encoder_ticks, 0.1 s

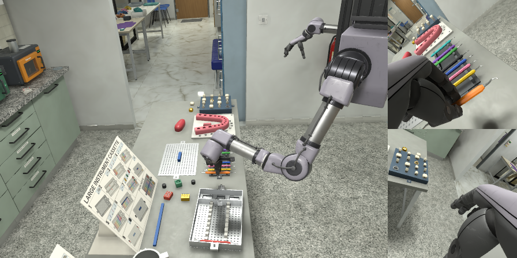R joints 2 81 92 80 -56 2, 489 -630 332, 0 0 -100, 100 0 0, 96, tips 15 -12 123, 26 105 124, 5 106 125, -16 106 122, -40 102 103. L joints 8 28 92 63 -79 -60, 473 338 76, 3 -5 -100, -49 87 -6, 6, tips 15 -37 125, 21 -57 126, 5 -57 125, -12 -43 56, -28 -40 51. Torso joints 786. Base. Camera -135 1263 946, 53 -68 -50, -81 -58 -8
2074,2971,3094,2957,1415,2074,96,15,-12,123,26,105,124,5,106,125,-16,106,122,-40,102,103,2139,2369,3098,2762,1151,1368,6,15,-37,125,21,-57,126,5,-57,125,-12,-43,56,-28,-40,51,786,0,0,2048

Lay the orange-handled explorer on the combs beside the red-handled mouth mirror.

2075,2971,3094,2956,1415,2074,96,15,-12,123,26,105,124,5,106,125,-16,106,122,-40,102,103,2080,2490,3092,2888,1199,1323,0,16,-47,122,21,-51,124,5,-53,124,-12,-43,56,-27,-39,52,786,0,0,2048
